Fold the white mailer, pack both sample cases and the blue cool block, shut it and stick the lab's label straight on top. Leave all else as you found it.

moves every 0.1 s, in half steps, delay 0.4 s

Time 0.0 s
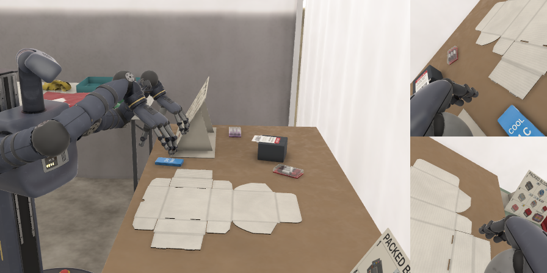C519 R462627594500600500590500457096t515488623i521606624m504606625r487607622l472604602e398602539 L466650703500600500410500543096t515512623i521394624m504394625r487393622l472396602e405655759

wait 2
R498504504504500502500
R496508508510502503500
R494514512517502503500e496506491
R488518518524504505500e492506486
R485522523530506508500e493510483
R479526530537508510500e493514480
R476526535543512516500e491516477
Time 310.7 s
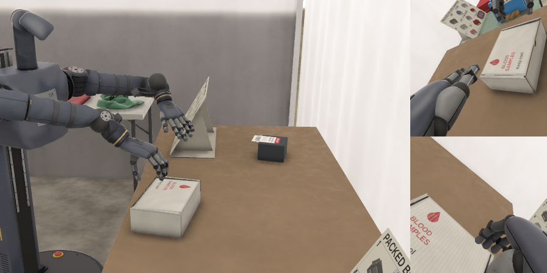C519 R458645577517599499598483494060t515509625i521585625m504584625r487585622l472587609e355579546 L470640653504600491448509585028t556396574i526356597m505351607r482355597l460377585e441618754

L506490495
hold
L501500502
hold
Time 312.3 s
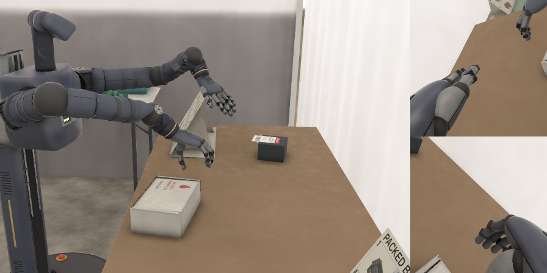C519 R496645605517599503597483517060t515509625i521585625m504584625r487585622l472587609e404579550 L505622672500600500430500571028t556396574i526356597m505350606r482355597l460377585e451605753

B534502558
L496498498 B528502547
R498498497 B521501536
R496498495 L496498495 B514501523
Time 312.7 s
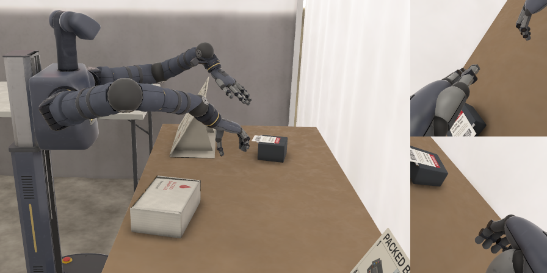C519 R523645634516599506592483536060t515509625i521585625m504584625r487585622l472587609e448579565 L519622703500600500417500556028t556396574i526356597m505350606r482355597l460377585e448605773

B507501510
R496498495 L498498494
R496498495
hold
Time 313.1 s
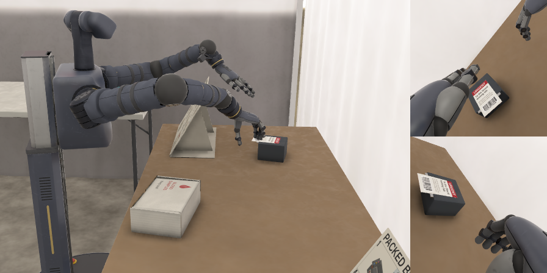C519 R541645665514599508584484551060t515509625i521585625m504584625r487585622l472587609e475579580 L525622731500600500409500541028t556396574i526356597m505350606r482355597l460377585e444605785

hold
hold
hold
hold
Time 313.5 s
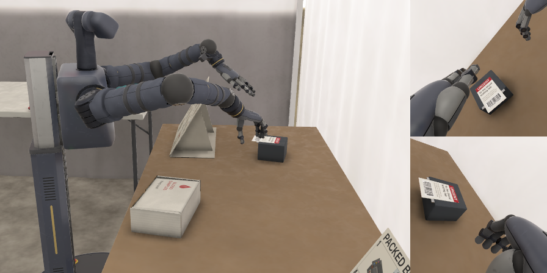C519 R542645667514599509583483553060t515509625i521585625m504584625r487585622l472587609e478579581 L526622733500600500408500539028t556396574i526356597m505350606r482355597l460377585e445606786

B500500500
Rt500498500i501503500m500501500
Rt500492501i501508501m500506501r500488497l501494501
Rt500485500i502516500m501514501r501467482l504473497
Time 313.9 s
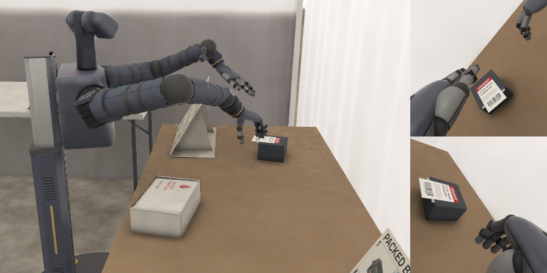C519 R542645667514599509583483553060t515509625i521585625m504584625r487585622l472587609e478579581 L526622733500600500408500539028t556396574i526356597m505350606r482355597l460377585e444606787

Rt500482498i502516499m502518500r502457458l507453476
Rt500487498i502509499m502516500r502470453l505460456
Ri501506498m501509499r501489465l502482457
Rt500497499i500503499l500498477
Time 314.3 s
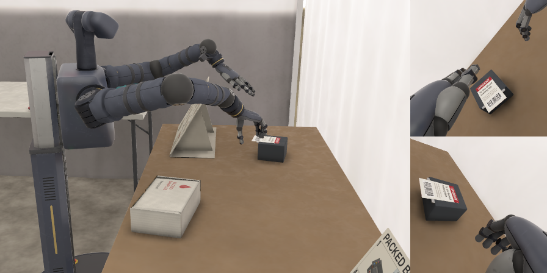C519 R542645667514599509583483553070t515504625i522591626m504588626r487577620l473583610e478580581 L526622733500600500408500539028t556396574i526356597m505350606r482355597l460377585e444605787

Rl500501491
Ri500501500r501500498l501500496
hold
Rr500500499
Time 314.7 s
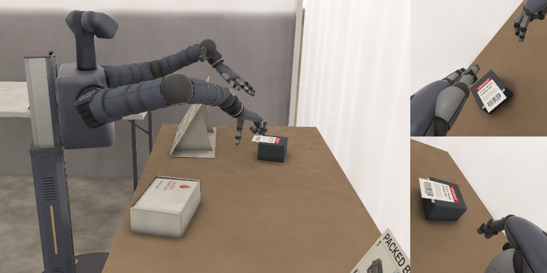C519 R542645667514599509583483553096t515489623i524603625m506606626r490540572l479538569e478580581 L526622733500600500408500539028t556396574i526356597m505350606r482355597l460377585e444605787

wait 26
R500502503502500499500t500502501i500499500m500499500
R501508519511506492500t500515502i500491501m500490500
R501518539526512484500t500517501i500486501m500488500
R501526556535516477500i500486500m500488500e521600492
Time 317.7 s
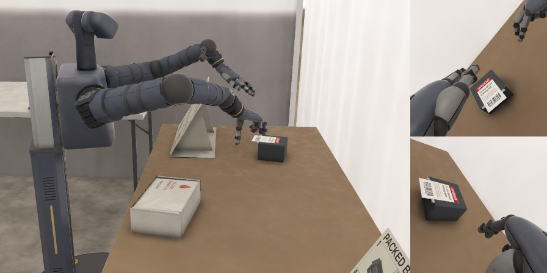C519 R542645667514599509583483553096t515488623i524606624m506606625r490540567l479539560e478580581 L526622733500600500408500539028t556396574i526356597m505350606r482355597l460377585e444606787

R504530564542518472500t500509499i500488500m500488500
R506532570547520469500t500514500i500488500m500488500
R506534577550522467500t500515500i500487500m500488500
R505536583551524465500t500513500i500488500m501488500e514642564
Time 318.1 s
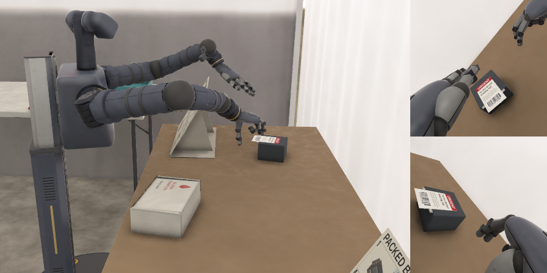C519 R543647673523595520584471545078t515502625i523594625m506596625r490540567l479539560e480584581 L525622733500600500408500539028t556396574i526356597m505350606r482355597l460377585e444606787

R505538585553524467500t500509500i500489500m501488500e505638583
R504538584551522468500t500501500i500495500m500490500e497626596
R504538581543520471500t500501500i500496500m500495500e490608606
R500532576529512479500i500499500m499500500e488574597
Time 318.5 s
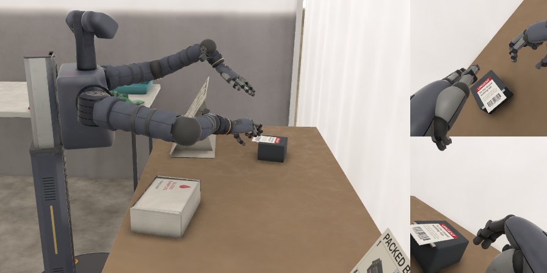C519 R545654689546577544579442518048t515517624i523579625m506582625r490540567l479539560e484612585 L526622733500600500408500539028t556396574i526356597m505350606r482355597l460377585e444605787

R496526567t501507499i500496499m500498499r500501498l500500499e493540579
R497520551503502498500t500502500i500499500m500499500r500500499l500501500e496518557
R500516537t501506499i500497499m500496499r500500499l500500499
R501510522t500498501i500501501m500500501
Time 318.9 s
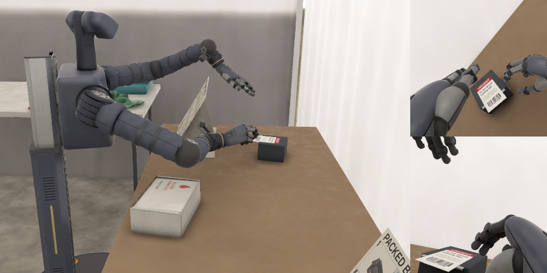C519 R546660707567548557566426484034t515521624i523571625m506571625r490540567l479539560e484638604 L526622733500600500408500539028t556396574i526356597m505350606r482355597l460377585e444606787

Rr500500501l500500501
Rr500500501l500500501
hold
hold
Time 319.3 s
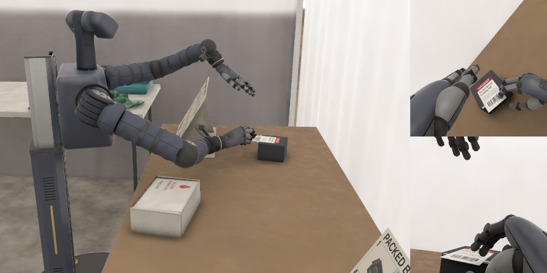C519 R546664717569544557564425481027t515526624i523568625m506569625r490540565l479539559e483644617 L526622733500600500408500539028t556396574i526356597m505350606r482355597l460377585e444605787

hold
R505500506
R512500513500502500500
R517500520
R521502522500502500500
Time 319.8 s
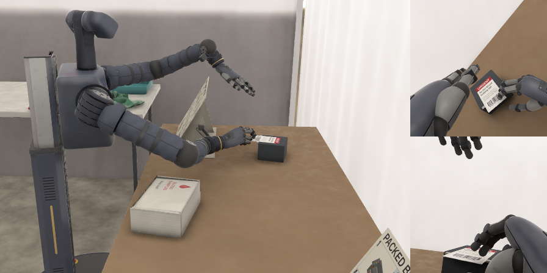C519 R546664718569544557564425481031t515523625i523570626m506570626r490540566l478539560e482644618 L526622733500600500408500539028t556396574i526356597m505350606r482355597l460377585e444605787

R526502519
R528502515
R526500509
R518500504500502500500
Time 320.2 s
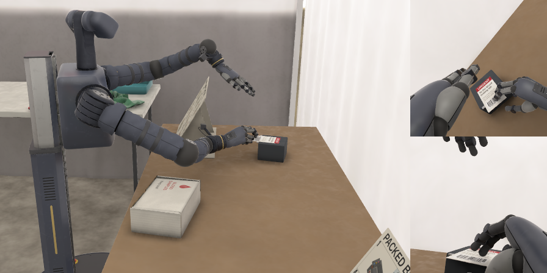C519 R549665721569544557564425481031t515523625i523570626m506570626r490540566l478539560e482644622 L526622733500600500408500539028t556396574i526356597m505350606r482355597l460377585e444605787

R510500503
Re505492506
hold
hold
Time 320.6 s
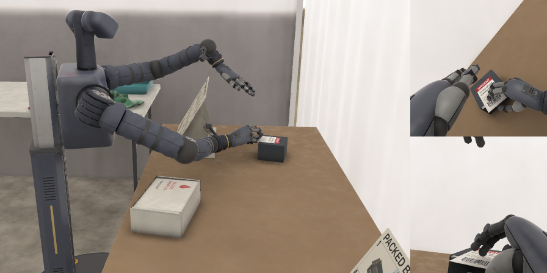C519 R554665724570544556563425480031t515523625i523570626m506570626r490540566l478539560e482644627 L526622733500600500408500539028t556396574i526356597m505350606r482355597l460377585e444605787

R499500498t500506500i500494500m500495500
Rm500494500
Rt500506500i500493500m500494500
Rt500505500i500493500m500494500
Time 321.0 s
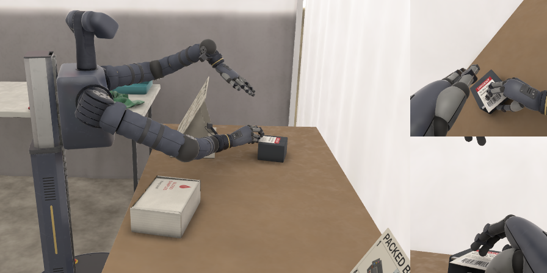C519 R555665724570544556563425480031t515523625i523570626m506570626r490540566l478539560e483643628 L526622733500600500408500539028t556396574i526356597m505350606r482355597l460377585e444606787

Rt500505500i500493500m500494500
Rt500505500i500493500m500494500
Rt500505499i500493499m500499499
Rt500506500i500493500
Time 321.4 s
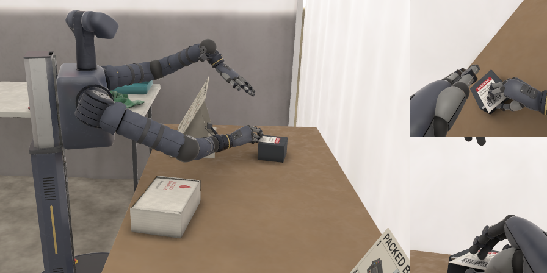C519 R555665724570544556563425480019t515530625i523563626m506564626r490540566l478539560e483643628 L526622733500600500408500539028t556396574i526356597m505350606r482355597l460377585e444606787

hold
Rt500504500
Ri500497499
Rt500509497i499494498m500495498r500500499l501500499
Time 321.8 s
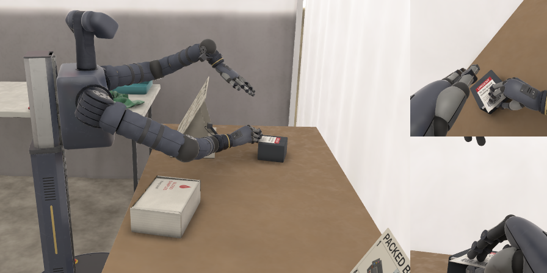C519 R555665724570544556563425480007t515535624i524554626m506561626r490540566l478539560e483643628 L526622733500600500408500539028t556396574i526356597m505350606r482355597l460377585e444605787

Rt501517494i498491497m499492497r500500497l501500497
Rt501516494
Rt501516494i497490496m499492497r500500497l501500497
Rt502517493i496489496m500491496r500500497l501500497
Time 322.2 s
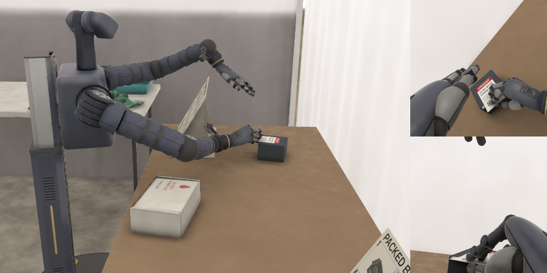C519 R555665724570544556563425480003t515538625i524551626m506561625r490540566l478539560e483643628 L526622733500600500408500539028t556396574i526356597m505350606r482355597l460377585e444606787

Rt502518492i495488495m500490495
Rr500500497l500500498
R502502499m499491496r500500497l500500498
R503492498l500500498
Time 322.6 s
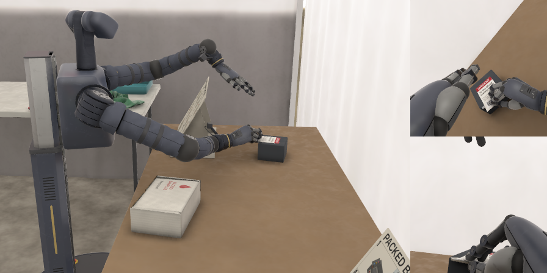C519 R555664724570544556563425480000t515541624i525550626m506560625r490540563l479539556e483642628 L525622733500600500408500539028t556396574i526356597m505350606r482355597l460377585e444606787

R506480495m499493497r500501498l500501498
R508470494
R509462496499500498500t505515494i499490496m500499499r500501498l500501499
R514452495498500494500t505512496i500492497m500499500r500501499l500501499
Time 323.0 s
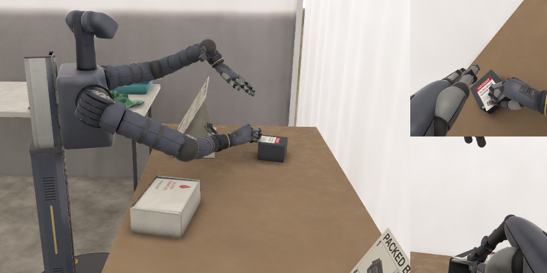C519 R555664724570544556563425480000t514541624i522550625m506558624r490540559l479539554e483642628 L525622733500600500408500539028t556396574i526356597m505350606r482355597l460377585e444606787

R517444490497500492500
R512436479496500491500i499493497r499501499l500501499e516466474
R503430466497500490500r499501499e516464457
R498438462499500491500e512470455
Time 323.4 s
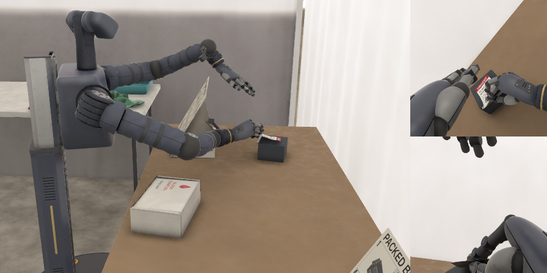C519 R557657723571544555562424480000t513541623i522549625m506556623r490541557l478540552e484640627 L526622733500600500408500539028t556396574i526356597m505350606r482355597l460377585e444606787

R495454469498498494500
R496474484t504513495i498495498m500497498r500502499
hold
hold
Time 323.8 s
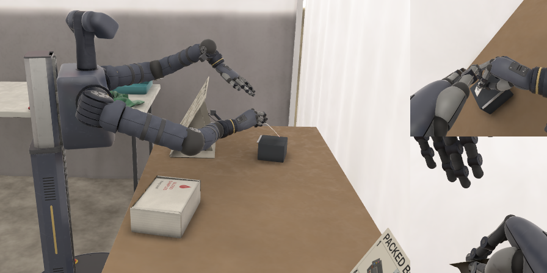C519 R559644718574540554557420482000t514541624i524548625m506557624r490542556l478542551e487634621 L526622733500600500408500539028t556396574i526356597m505350606r482355597l460377585e444606787

hold
R521476485
R537454466
R522452435t504514495i498493498e502470442
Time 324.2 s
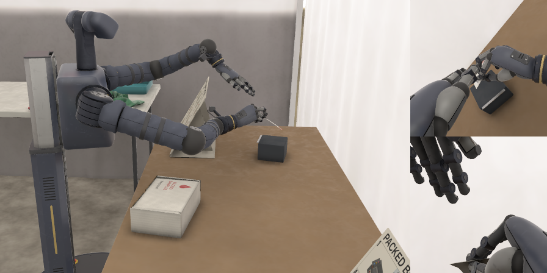C519 R558639715574539555556419483000t514541624i523548625m506557624r490543555l478542551e488631616 L526622733500600500408500539028t556396574i526356597m505350606r482355597l460377585e444606786

R489468409t504513495i498494498e493476411
R459482389e478486388
R438496382t504513495i497491496e463494376
R417512395t504514494i497489495m499495498e455502389
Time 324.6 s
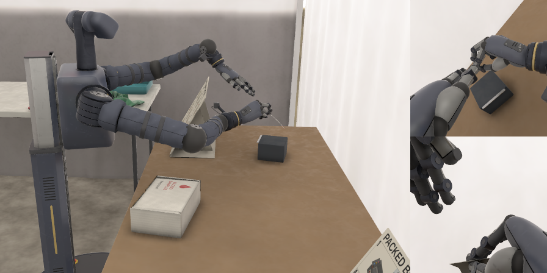C519 R563633710574539555556419483000t514541624i523548625m506557624r490543555l478542551e489628613 L526622733500600500408500539028t556396574i526356597m505350606r482355597l460377585e444606786

R404524414t505516493i497488495m499494498e451508405
R414524439t505517493e457510430
R435520458e467508455
R465512478
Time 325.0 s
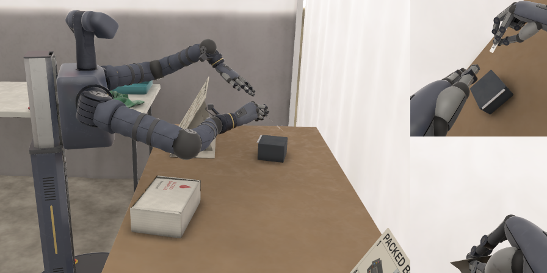C519 R554630687574539555556419483000t514542623i523550626m506557624r490543555l478542551e484625591 L526622733500600500408500539028t556396574i526356597m505350606r482355597l460377585e444606787

R488506494500500500500
hold
hold
B499500499
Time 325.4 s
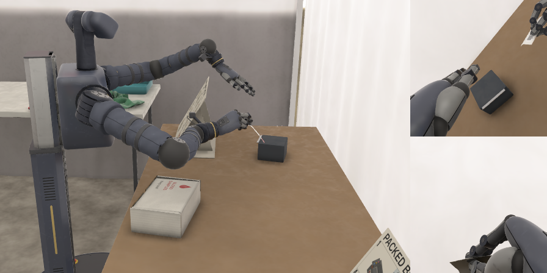C519 R539634675574539555556419483000t515542623i525549625m506557624r490543555l478542551e476626575 L525622733500600500408500539028t556396574i526356597m505350606r482355597l460377585e444605787

B495500493
Ri495488494 B488500482
L498498497 B479501468
B471501455
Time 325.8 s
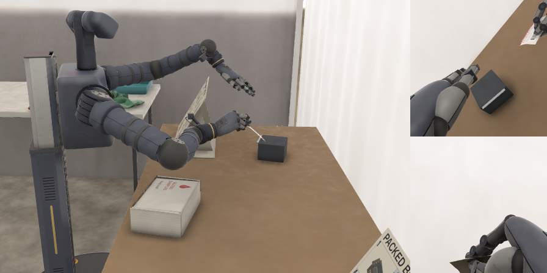C519 R537635674574539555556419483000t515542623i525549625m506557624r490543555l478542551e475627574 L526622733500600500408500539028t556396574i526356597m505350606r482355597l460377585e444605787

R495496494 L495496494 B463502444
B457502436
R496498498t505514494i496489495m500496498 L498498497 B453503429
Rt504511496i496490496m500497499 B451503426
